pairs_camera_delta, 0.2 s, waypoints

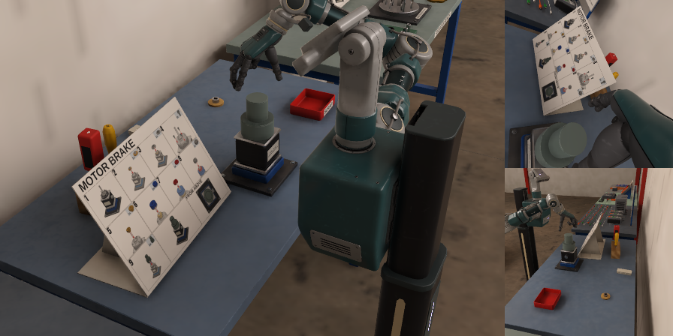R 15 -224 1637, 1 82 57, -92 23 -33, 96, tips 15 -12 123, 23 106 124, 6 106 125, -10 40 72, -22 38 72. Base. Camera 1803, -2 -82 -57

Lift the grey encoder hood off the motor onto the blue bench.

position x=+0 y=+0 z=+0 thumb thumb_x=+0 thumb_y=+0 thumb_z=+0 index index_x=+0 index_y=+0 index_z=+0 middle middle_x=+0 middle_y=+0 middle_z=+0 ring ring_x=+0 ring_y=+0 ring_z=-6 little little_x=+0 little_y=+1 little_z=-10
